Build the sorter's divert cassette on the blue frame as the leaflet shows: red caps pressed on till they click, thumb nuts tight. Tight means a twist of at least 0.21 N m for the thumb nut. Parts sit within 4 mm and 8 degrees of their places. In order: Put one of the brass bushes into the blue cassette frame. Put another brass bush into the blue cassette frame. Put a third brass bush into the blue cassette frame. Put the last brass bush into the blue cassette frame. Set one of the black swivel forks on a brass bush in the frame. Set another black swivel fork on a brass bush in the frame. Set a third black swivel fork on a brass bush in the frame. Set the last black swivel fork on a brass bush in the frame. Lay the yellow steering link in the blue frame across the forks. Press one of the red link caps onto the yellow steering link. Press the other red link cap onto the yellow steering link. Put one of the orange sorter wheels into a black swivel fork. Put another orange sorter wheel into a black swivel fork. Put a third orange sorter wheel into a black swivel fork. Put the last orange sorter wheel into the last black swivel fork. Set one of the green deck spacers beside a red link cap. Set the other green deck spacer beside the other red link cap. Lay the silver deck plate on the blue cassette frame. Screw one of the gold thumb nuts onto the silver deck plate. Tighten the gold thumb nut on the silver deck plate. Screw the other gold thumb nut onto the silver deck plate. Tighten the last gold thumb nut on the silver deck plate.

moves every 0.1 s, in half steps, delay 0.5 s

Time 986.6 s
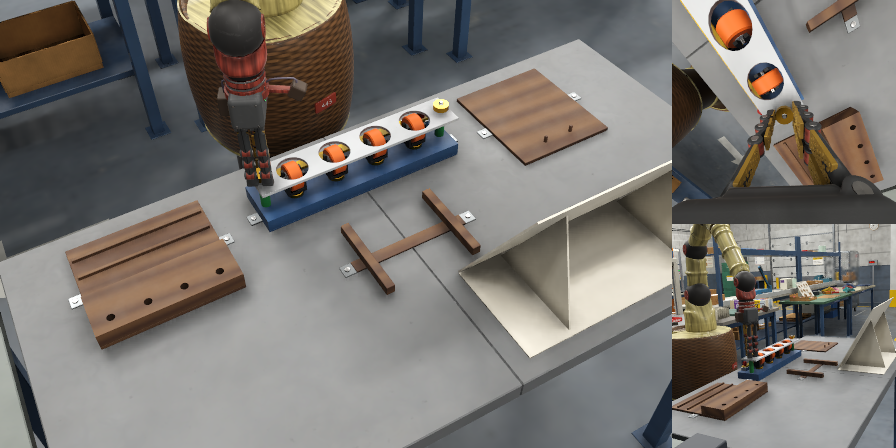C547 R457714489500600499481499402027e454571565

R498496502498548500500
R498496502500514500500
hold
hold
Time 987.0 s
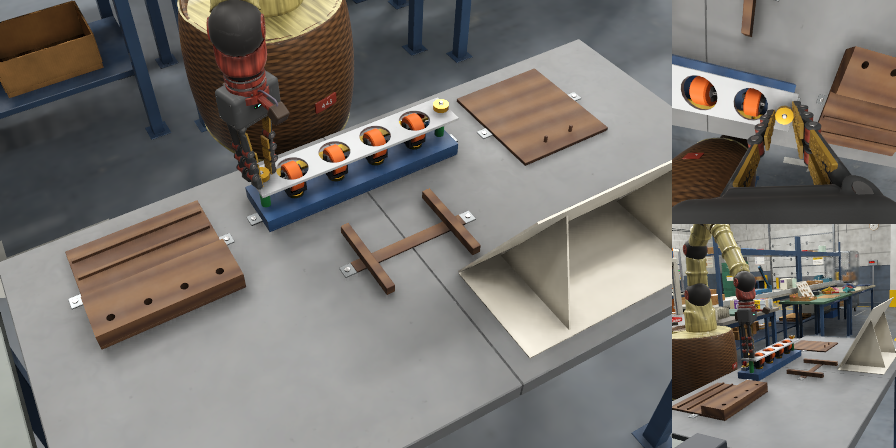C547 R457714489500600499415499447027e454571565

R498496502500500500511
hold
hold
hold
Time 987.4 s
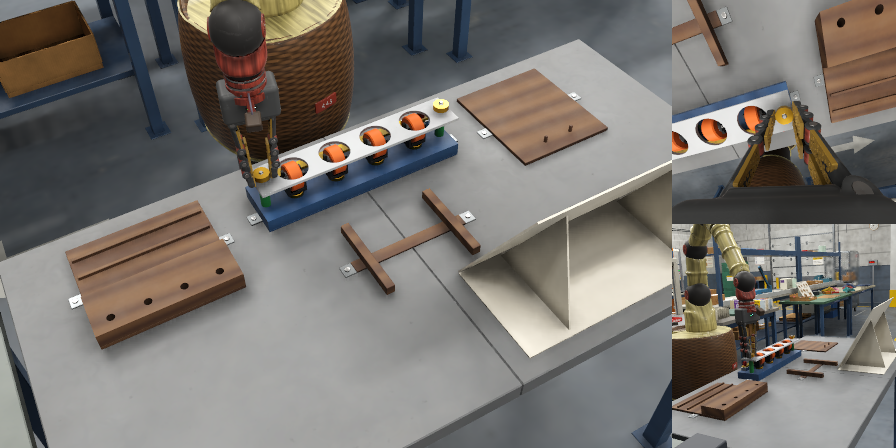C547 R457714489500600499403500476027e454571565

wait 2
R501496504498490500500
R501496504498452500500
R501496504500410500500
R500498502500388502500
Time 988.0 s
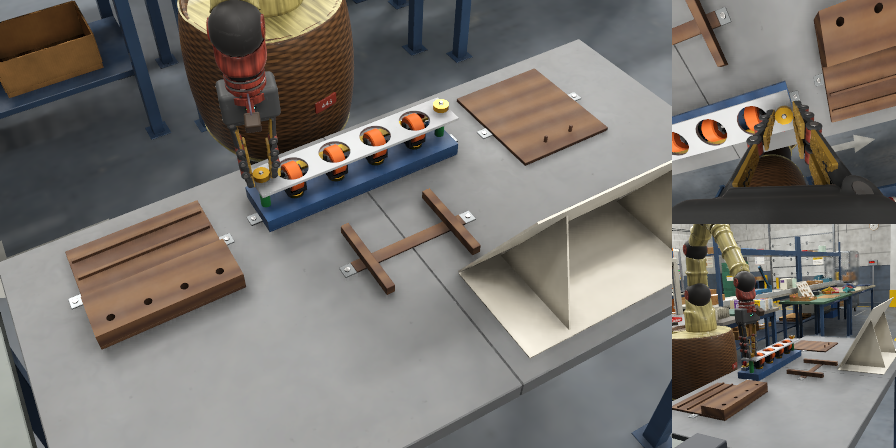C547 R457714489500600499403500477036e454571564

R500498502500382502500
R500496502500382500500
R501496504500382500500
R499496504500382500500
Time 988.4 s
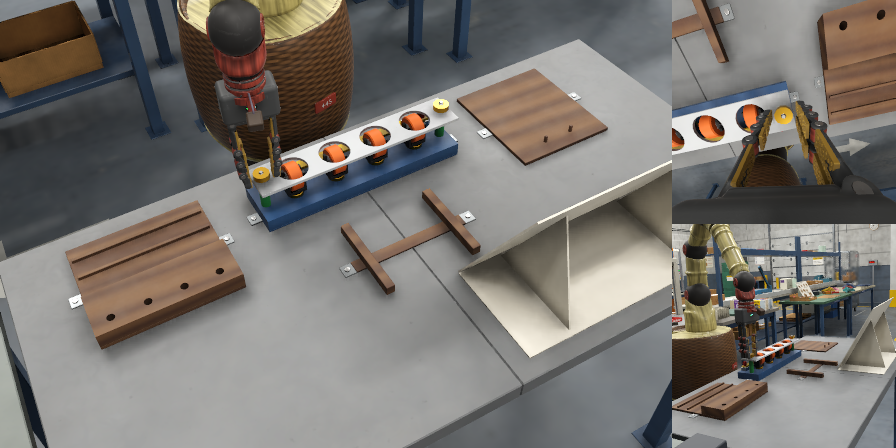C547 R457714489500600499410499457039e454571565

R499496504500382500500
R500496502500382500500
R500496502500382502500
R500498502500380502500
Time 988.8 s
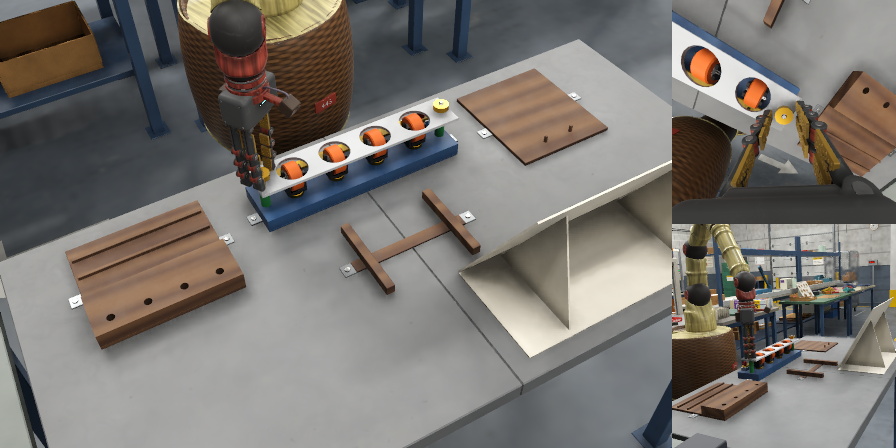C547 R457714488500600499471499404039e454571565

R500496502500380500500
R501496504500382500500
R498496502500382500500
R499498504500382500500
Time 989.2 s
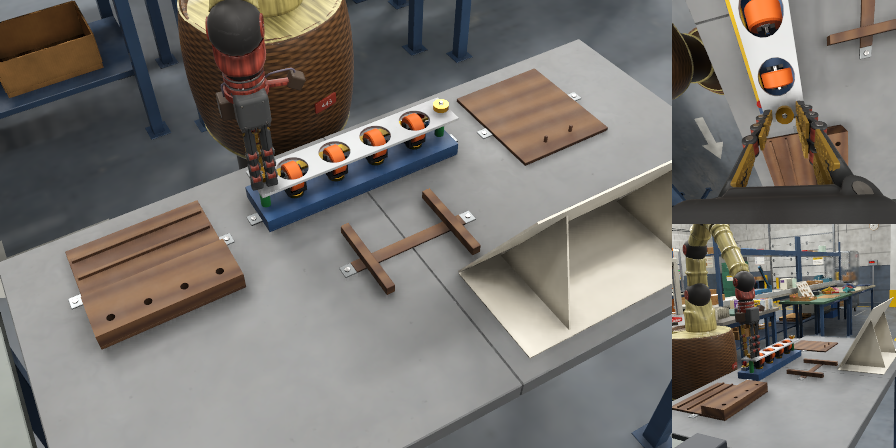C547 R457714489500600499551499414039e454571565

R500498502500382500500
R500496502498382502500
R500496502498382502500
R501496504500382500500
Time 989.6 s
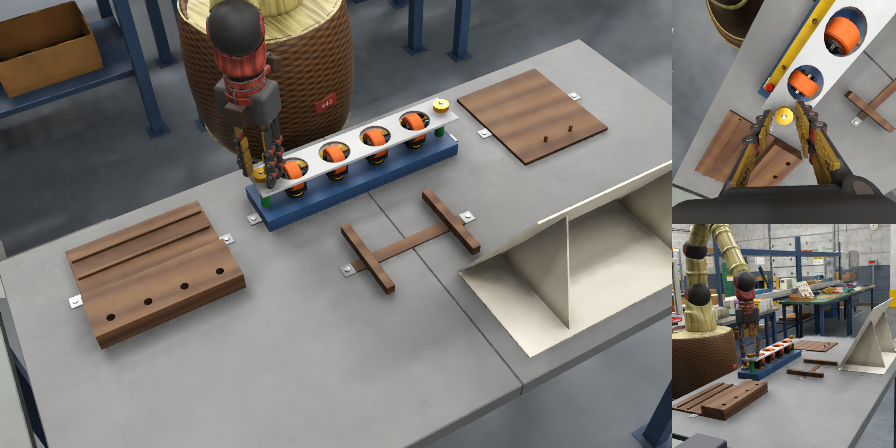C547 R457714489500600499598500480039e454571565

R501496504500382500500
R500496502500382500500
R500496502500380502500
R500498502500380502500
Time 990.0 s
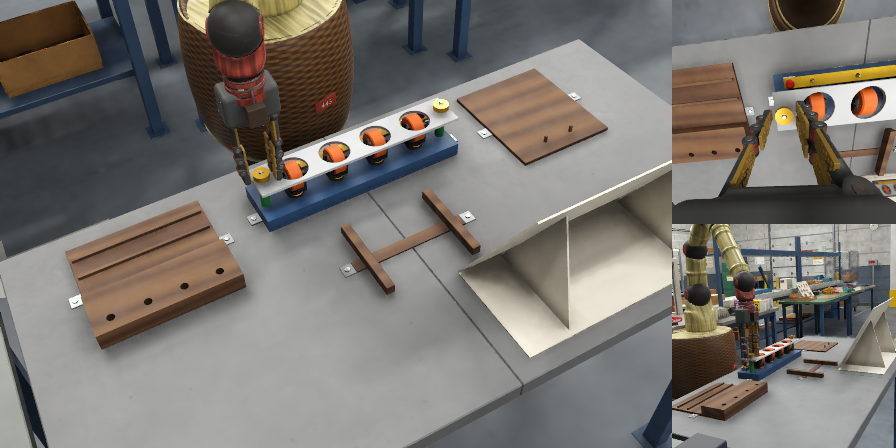C547 R457714488500600499581501559039e454571565

R501498504500382500500
R501496504500382500500
R499496504498382500500
R500496502498382500500
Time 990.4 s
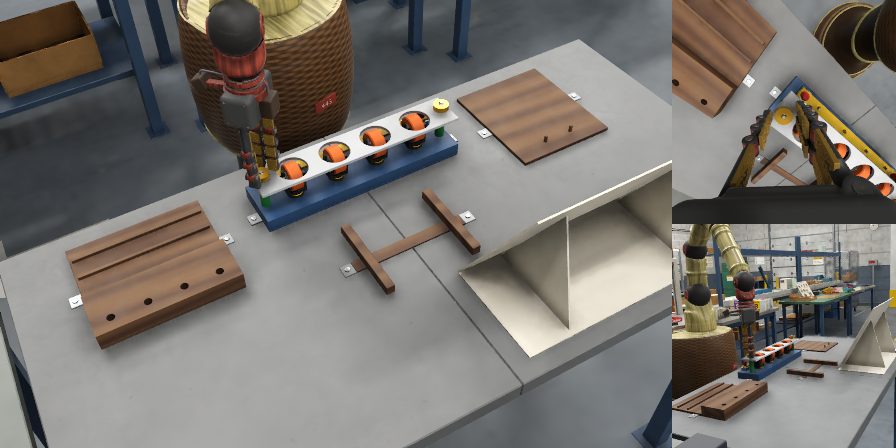C547 R457714489500600499512501599039e454571565

R501496504500390500500
R500496502500428500500
R500498502500470500500
hold
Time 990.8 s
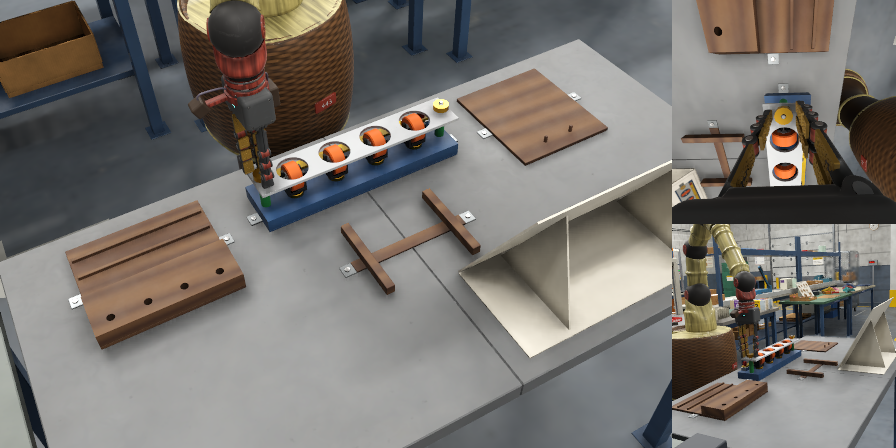C547 R457714489500600499434500575039e454571565

hold
hold
R499496504500500500479
hold
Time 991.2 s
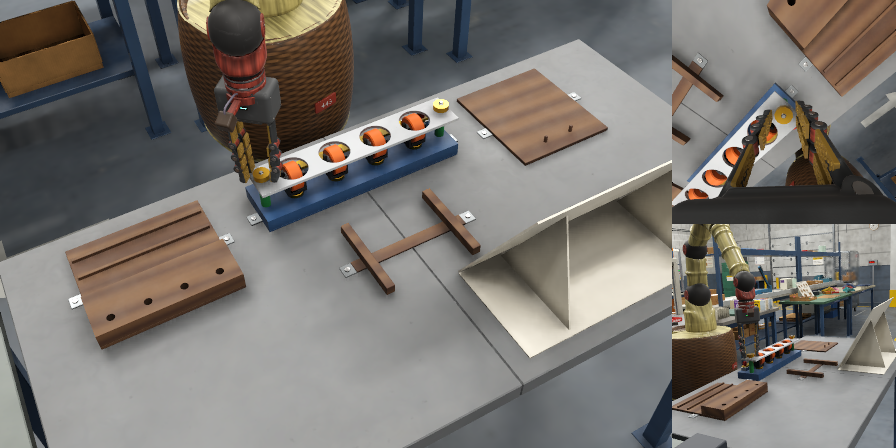C547 R457714489500600499402500522039e454571565

hold
R500496502
hold
hold
hold
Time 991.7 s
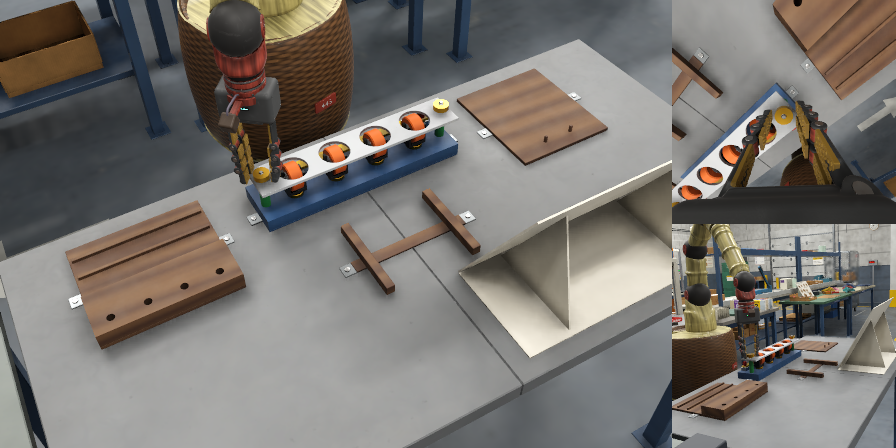C547 R457714489500600499402500521039e454571565

hold
hold
hold
R499496504500508500500
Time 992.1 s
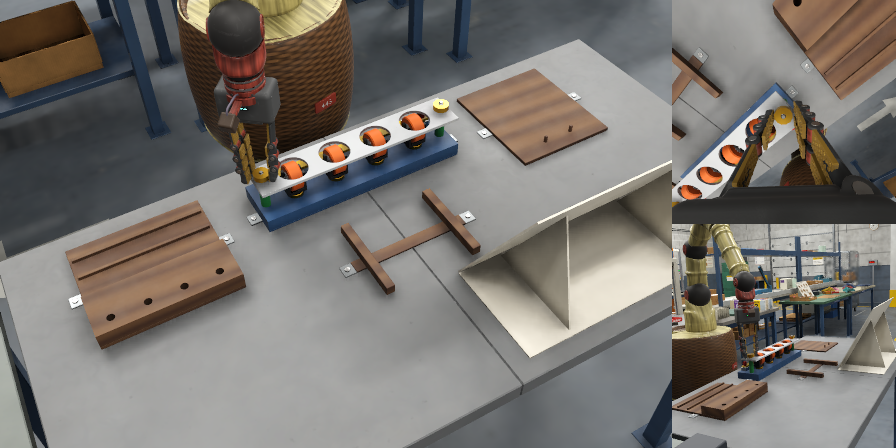C547 R457714489500600499402500521028e454571565

R499498504500524500500
R499498504500552500500
R499498504500584500500
R499498504500606500500
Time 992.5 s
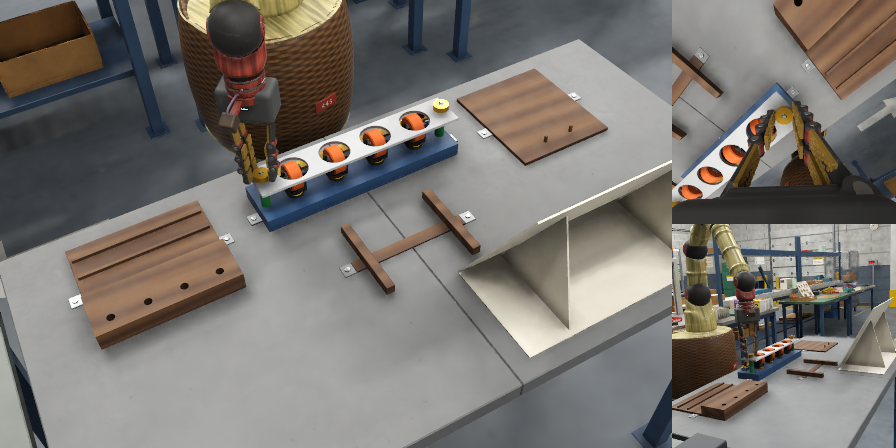C547 R457714489500600499402500521027e454571565

R499498504500616500500
R499498504500618500500
R499498504500618500500
R499498504500616500500
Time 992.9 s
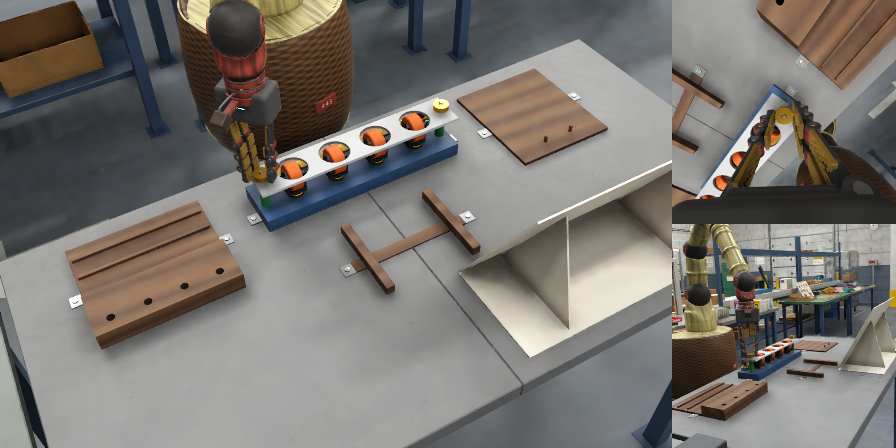C547 R457714488500600499415501552027e454571565

R499498504500616500500
R499498504500618500500
R499498504500618500500
R499498504500618500500
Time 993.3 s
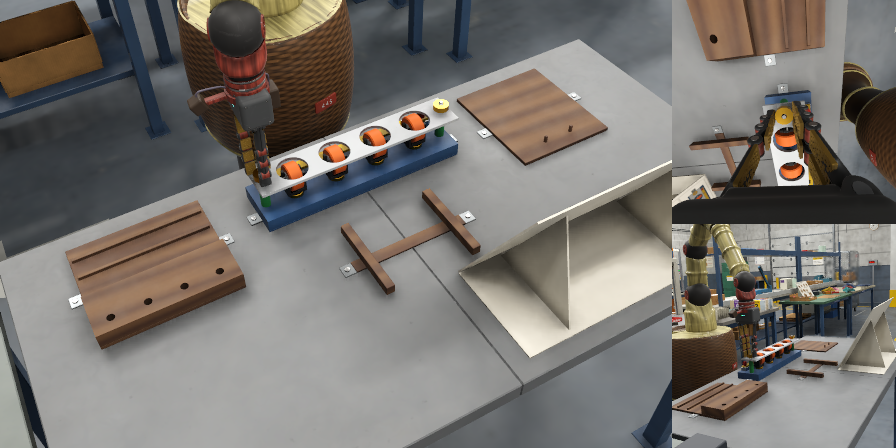C547 R457714488500600499479501598027e454571565

R499498504500616500500
R499498504500616500500
R499498504500618500500
R499498504498618498500
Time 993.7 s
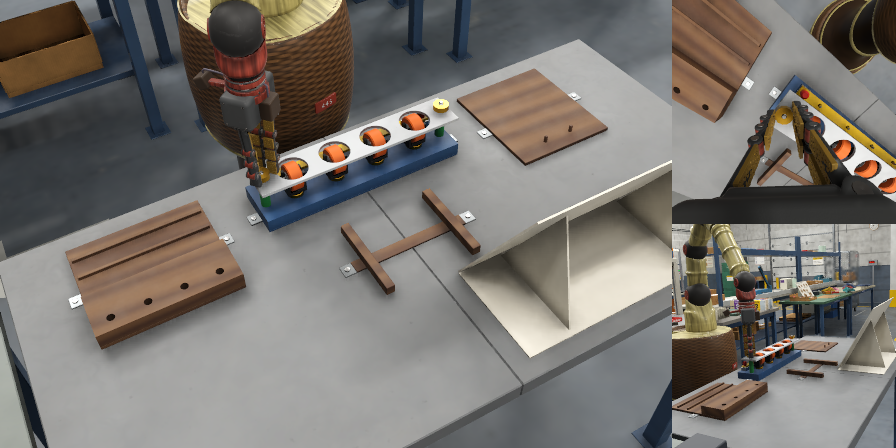C547 R457714488500600499556501583027e454571564

R499498504498616498500
R499498504500616500500
R499496504500618500500
R501496504500618500500
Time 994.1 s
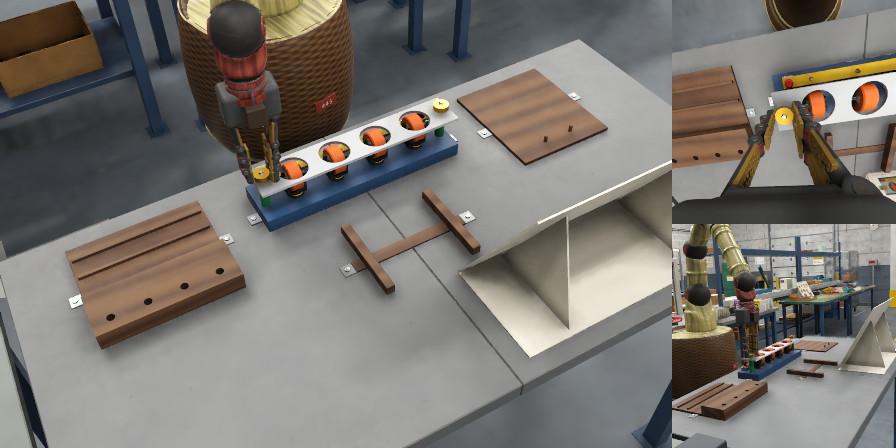C547 R457714488500600499599501516027e454571564

R501496504500616500500
R501496504500616498500
R501496504500616498500
R501496504500616500500
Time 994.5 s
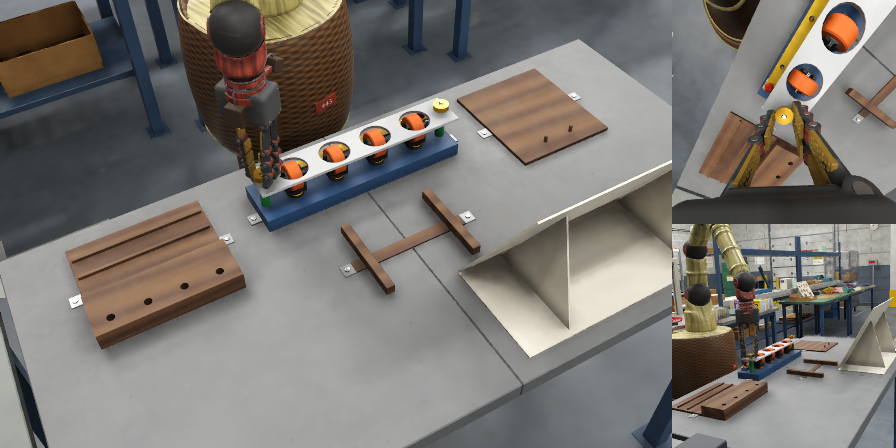C547 R457714488500600499579500439027e454571565

R501496504500616500500
R500496502500616500500
R500496502500616500500
R498496502500616500500
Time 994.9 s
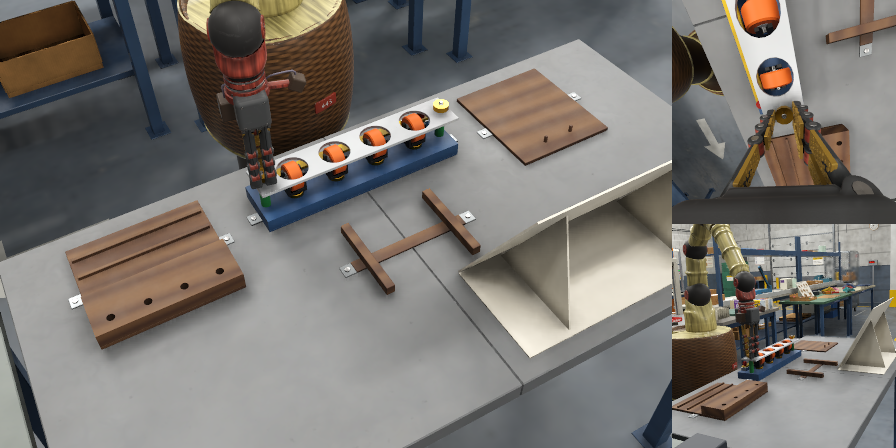C547 R457714489500600499510499400027e454571565

R498496502498616500500
R498496502498592500500
R498496502500548500500
R498496502500514500500
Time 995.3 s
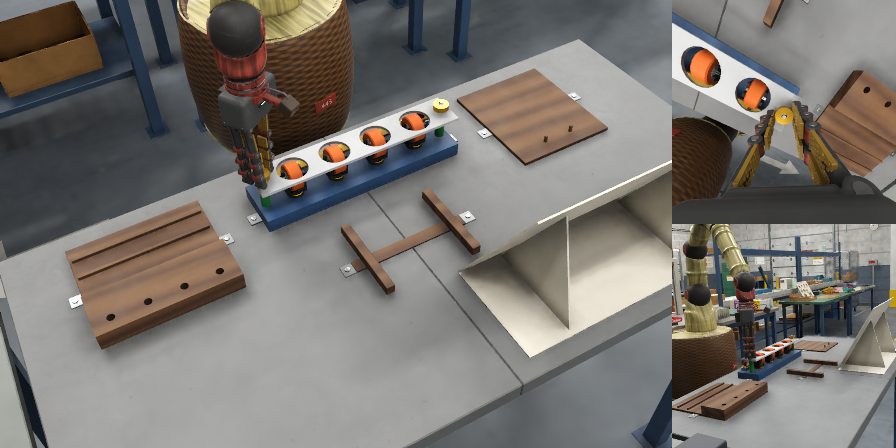C547 R457714489500600499434499425027e454571564

hold
hold
R498496502500498500511
hold
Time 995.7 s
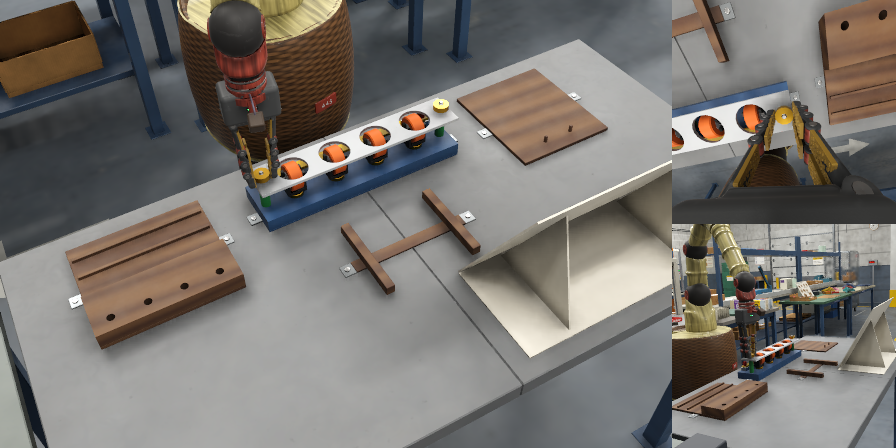C547 R457714489500600499403499476027e454571564

hold
hold
hold
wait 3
R501496504498476500500
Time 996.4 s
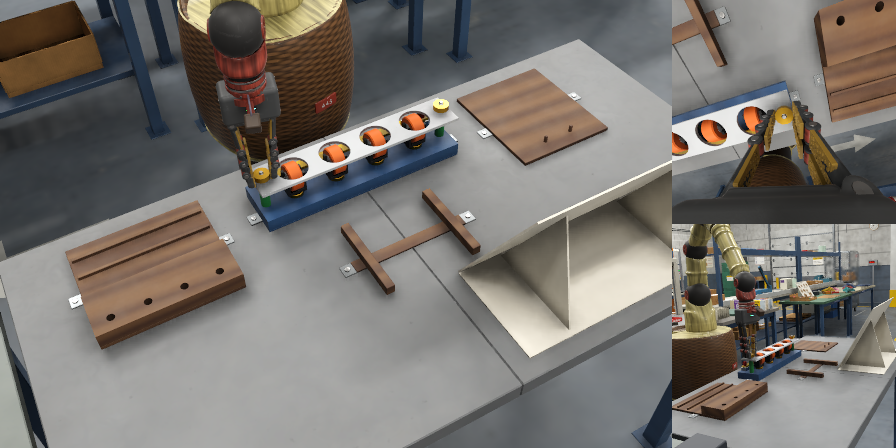C547 R457714489500600499403500477027e454572564

R501496504498432500500
R501496504500396500500
R500496502500382500500
R500498502500380500500
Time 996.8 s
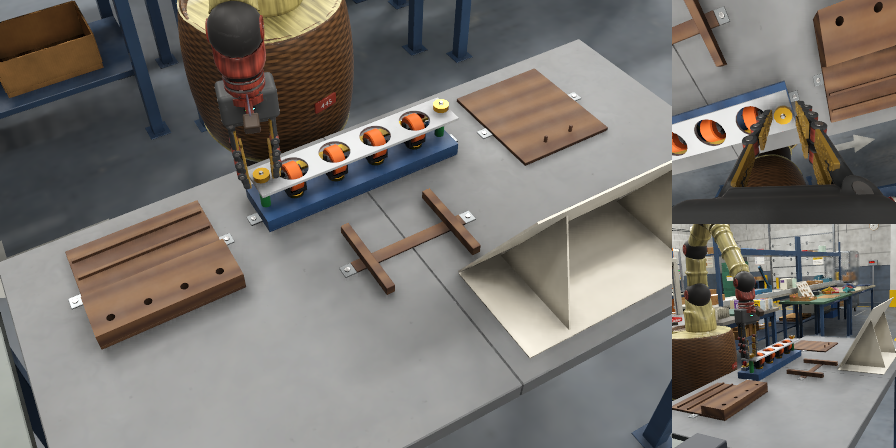C547 R456714489500600499403500477038e454571564

R500498502500382502500
R501496504500382502500
R500496502500382500500
R498496502500382500500
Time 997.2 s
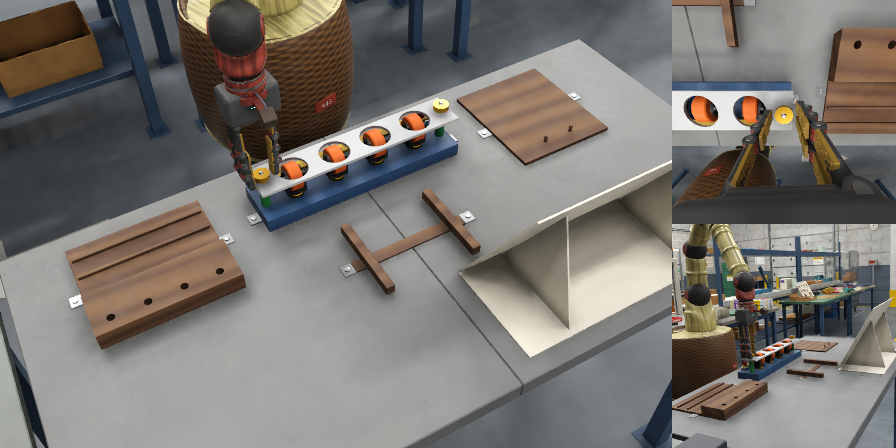C547 R457714489500600499420499440038e454571565

R498496502500382500500
R501496504500380500500
R501496504500380500500
R501496504500382502500
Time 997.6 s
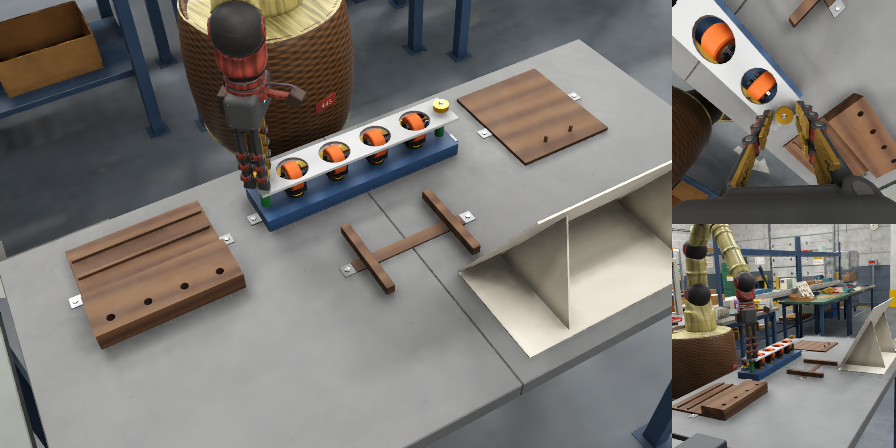C547 R457714489499600499501499400038e454571565

R500496502500382502500
R500498502500382500500
R500498502500382500500
R498496502500382500500
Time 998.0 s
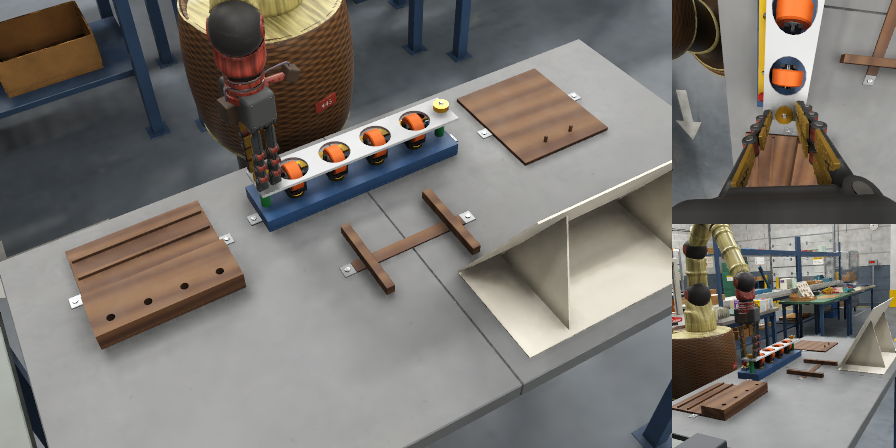C547 R457714489500600499575499433038e454571565

R501496504500380500500
R501496504500382500500
R501498504498382500500
R500496502498382500500
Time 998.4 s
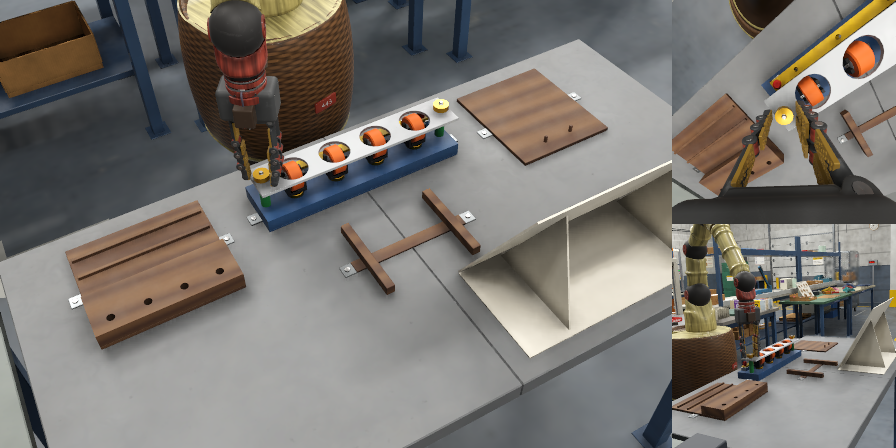C547 R457714489500600499599500510038e454571564

R498496502500380502500
R498496502500382502500
R500498502500382500500
R501496504500382500500
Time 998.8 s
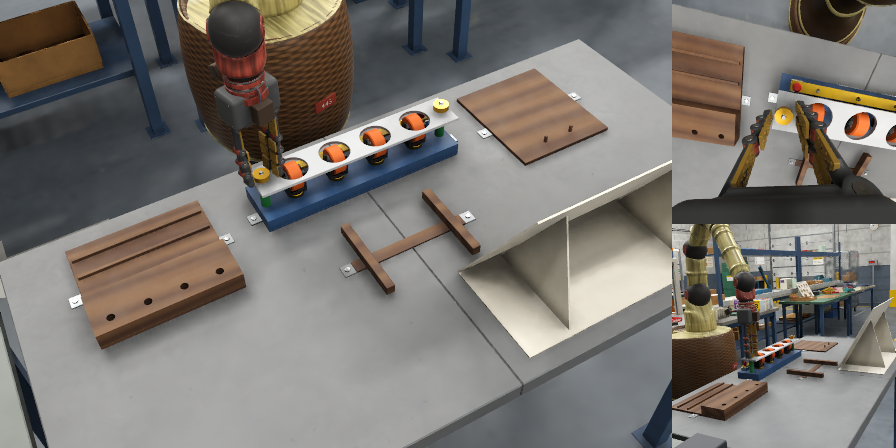C547 R457714489500600499560501580038e454571564

R501496504498382500500
R501496504498382500500
R500496502500380500500
R500496502500406502500
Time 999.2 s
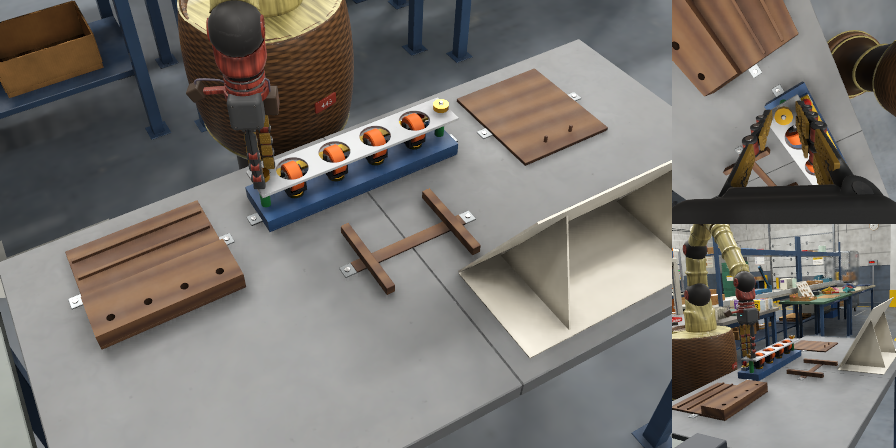C547 R457714489500600499481501598038e454571564

R500498502500450500500
hold
hold
hold
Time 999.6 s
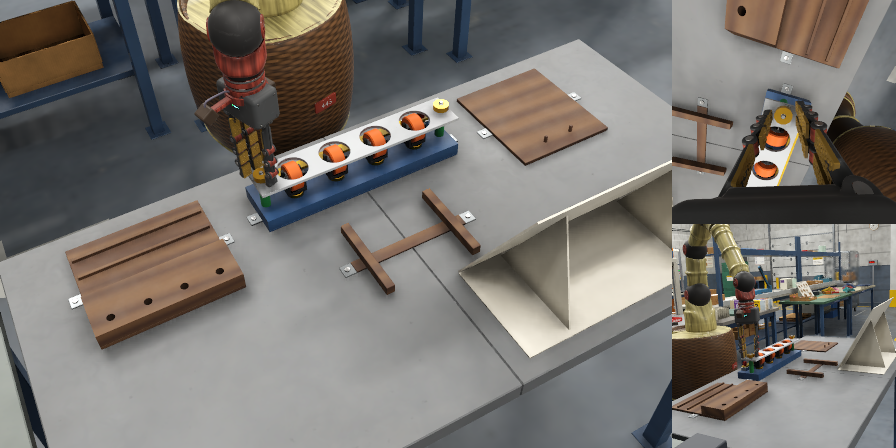C547 R457714489500600499414501552038e454571565

R500496502500502500479
hold
hold
hold
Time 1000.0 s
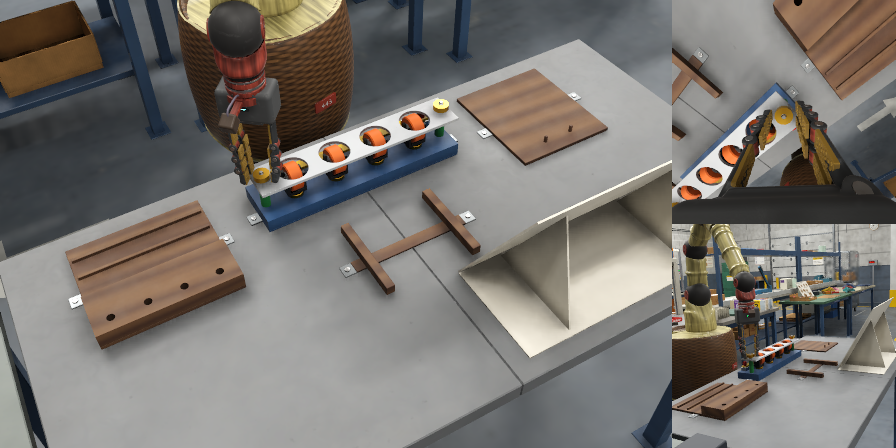C547 R457714489500600499402500521038e454571564

R499496504
hold
hold
hold
R499496504500508500500
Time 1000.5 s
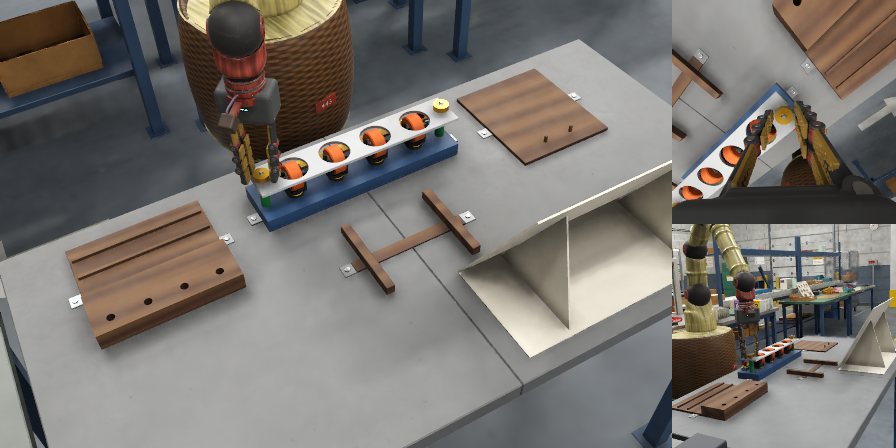C547 R457714488500600499402500522029e454571564

R499498504500522500500
R499498504500550500500
R499498504500584500500
R499498504500608500500
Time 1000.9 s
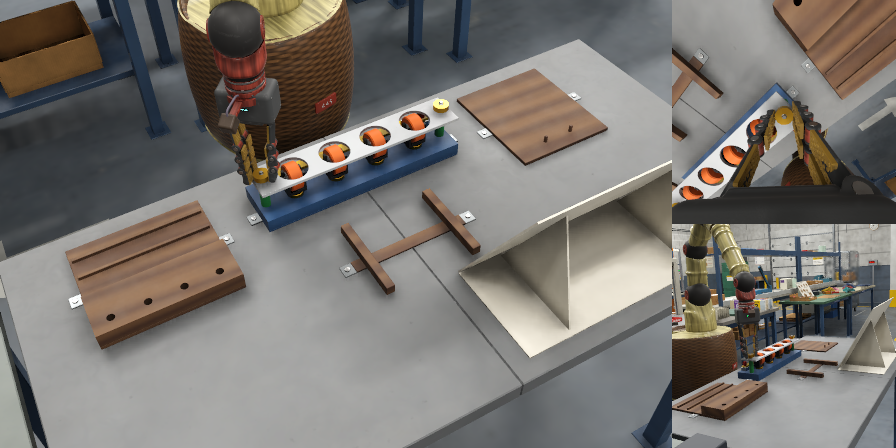C547 R457714488500600499402500522027e454571564

R499498504500616500500
R499498504500616500500
R499498504500616500500
R499498504500618500500
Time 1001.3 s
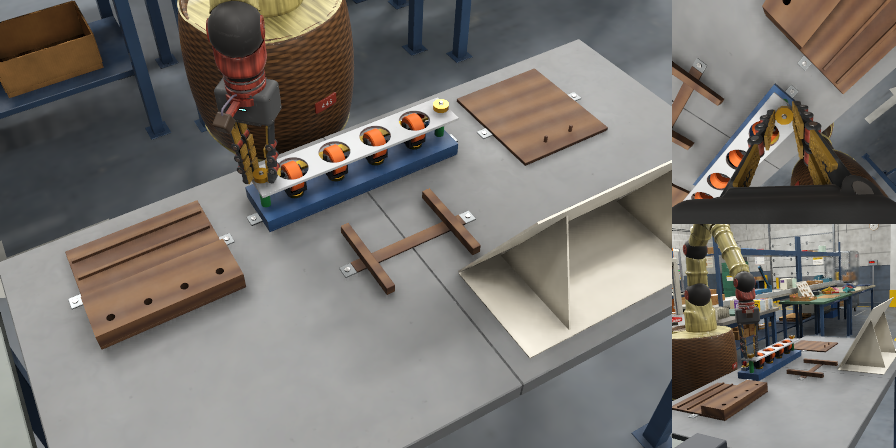C547 R457714488500600499410501544027e454571564

R499498504500618500500
R499498504500618498500
R499498504500618498500
R499498504500616500500
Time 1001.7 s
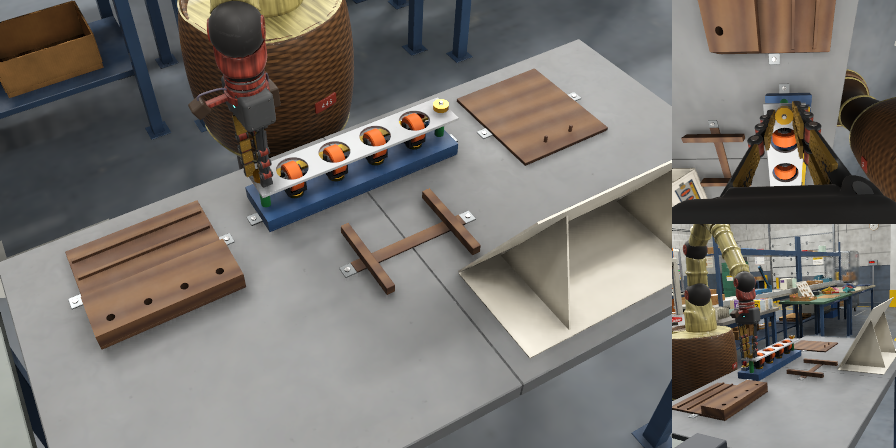C547 R457714488500600499460501591027e454571564

R501498504500616500500
R501498504500616500500
R501498504500616500500
R501498504500616500500
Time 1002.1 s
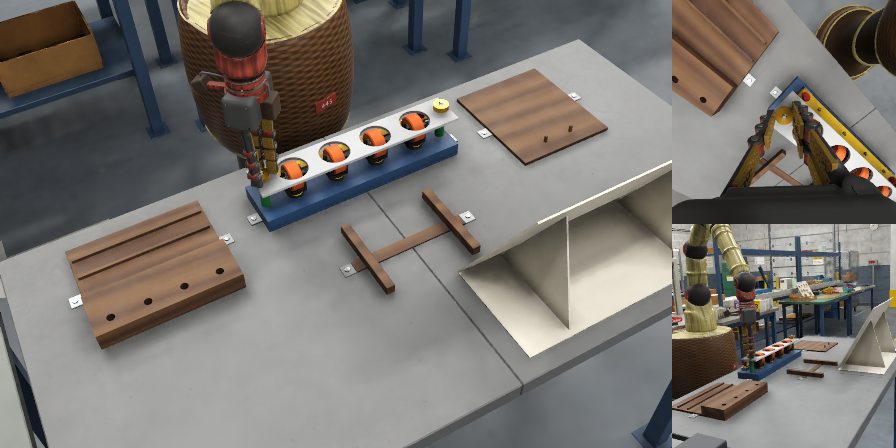C547 R457714488500600499539501592027e454571564

R501498504500616498500
R501496504500616498500
R498496502500616498500
R498496502500616500500
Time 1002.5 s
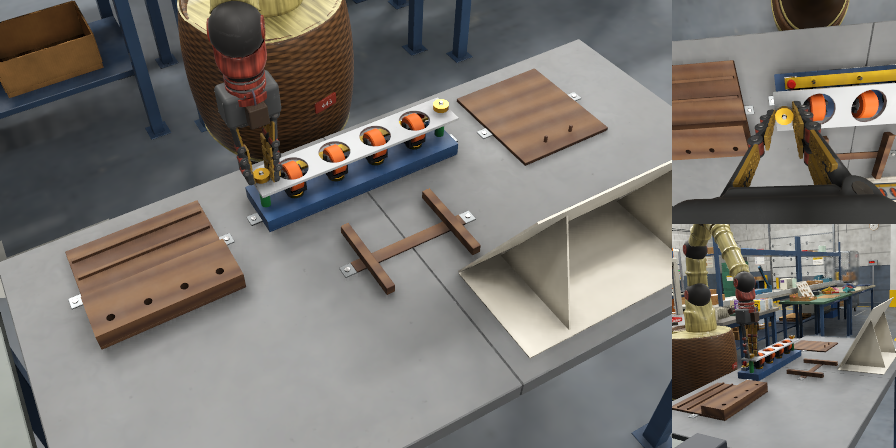C547 R457714489500600499597501525027e454571564

R498496502500616500500
R498496502498616500500
R498496502498616500500
R498496502498616500500
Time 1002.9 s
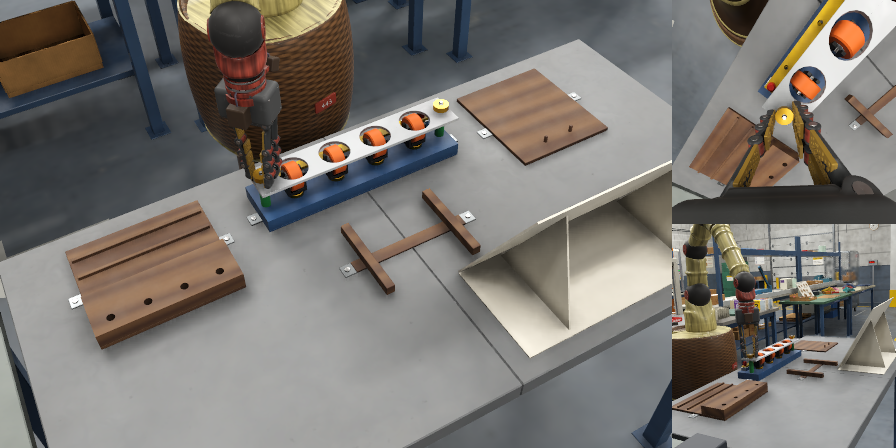C547 R457715489500600499585500447027e454572564

R498496502498616500500
R498496502498616498500
R498496502498616498500
R499496504500616500500
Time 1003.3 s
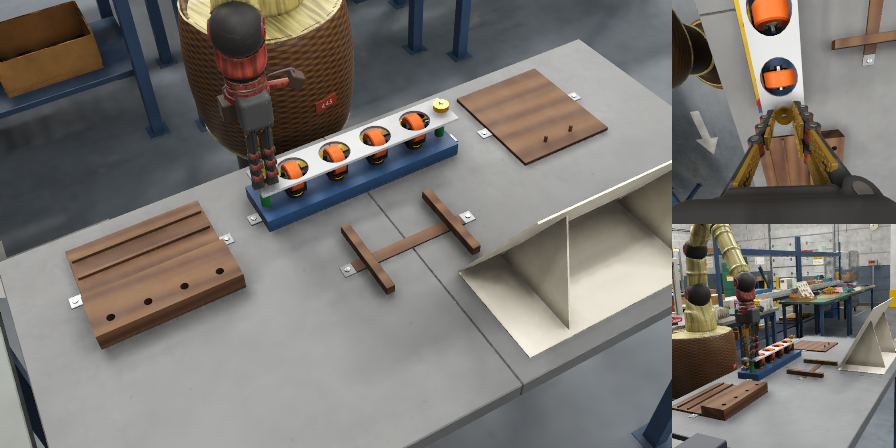C547 R457715489500600499520499402027e454572564

R499496504500616502500
R499496504500592500500
R499496504500548500500
R499496504500514500500
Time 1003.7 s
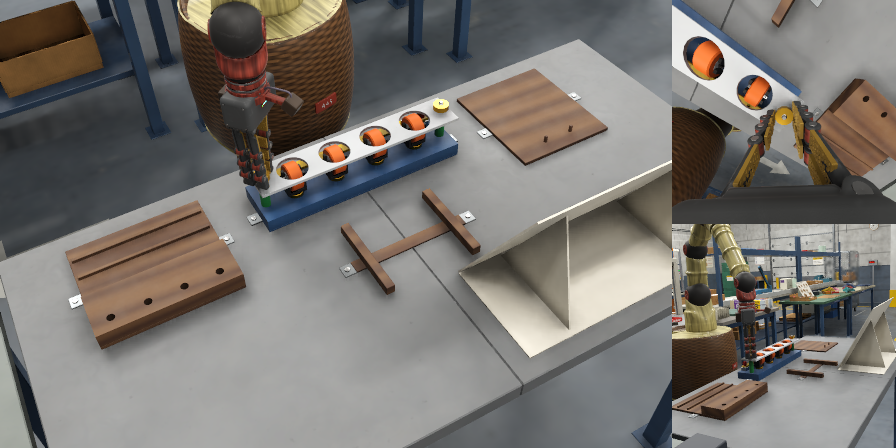C547 R457715489500600499442499418027e454572564

hold
hold
R499496504500498500511
hold
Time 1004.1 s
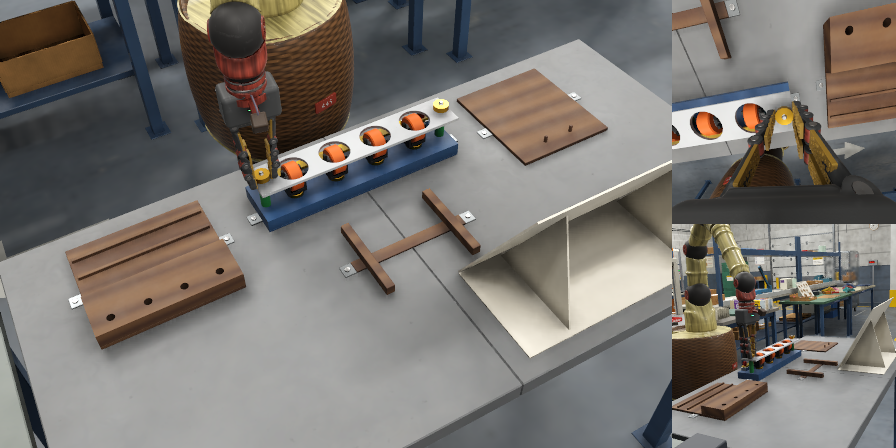C547 R457715488500600499403500475027e454571565

hold
hold
hold
hold
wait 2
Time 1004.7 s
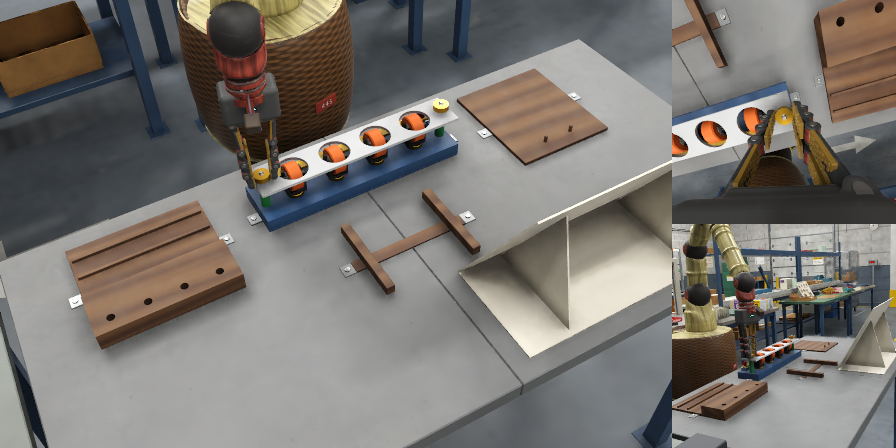C547 R457715488500600498403500477027e454571565

R500496502500476502500
R498496502500432502500
R500496502500396500500
R501496504500384500500
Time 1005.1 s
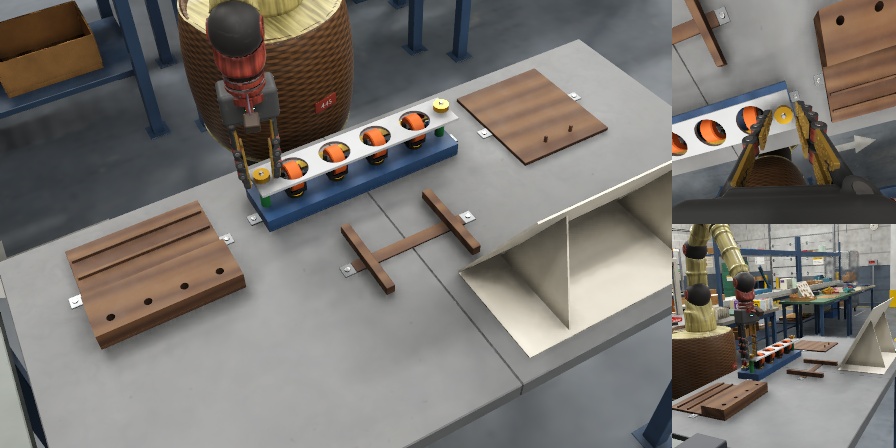C547 R457715489500600499403500477038e454571565

R501496504500382500500
R499496504500382500500
R498498502500382500500
R498498502500382500500
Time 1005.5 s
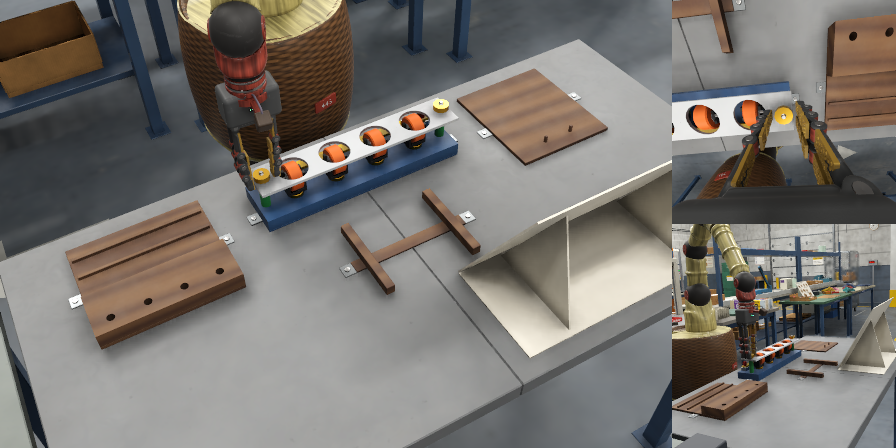C547 R457715489500600499420499440038e454572564

R500496502500382500500
R500496502500382500500
R500496502498382502500
R500496502498382502500
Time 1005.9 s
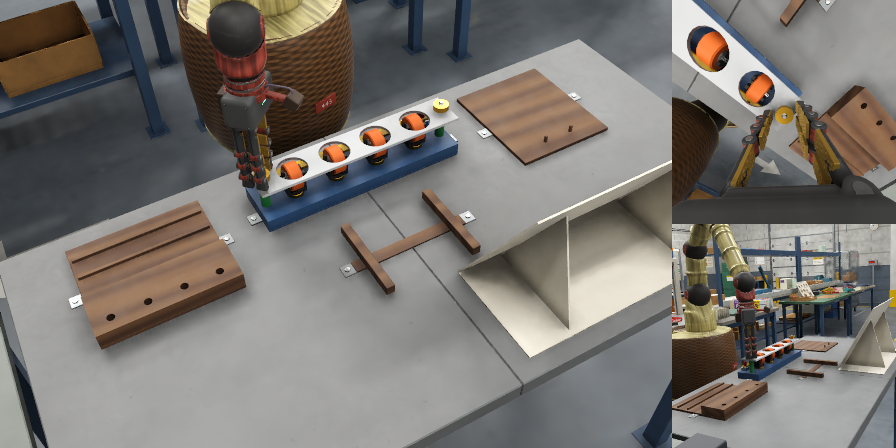C547 R457714489500600499479499402038e454571564

R500496502500382500500
R500496502500382500500
R500498502500382500500
R502496502500380502500
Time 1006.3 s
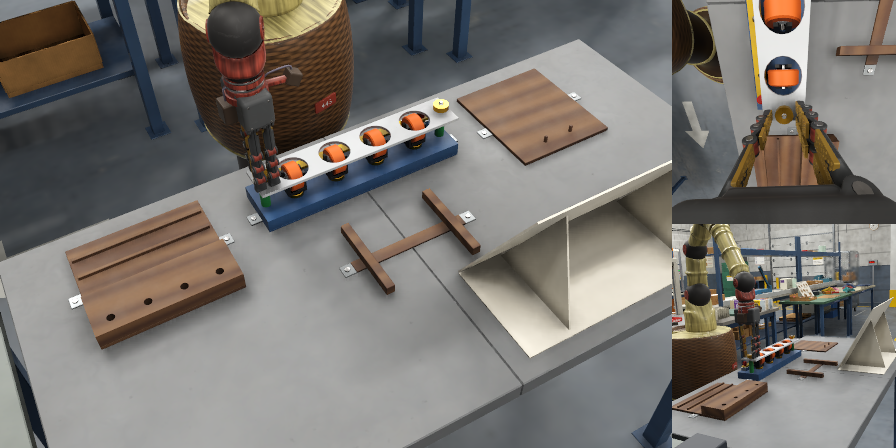C547 R456715488500600499566499425038e454572564

R502496502500380502500
R502496502500382500500
R501498504500382500500
R501498504500382500500
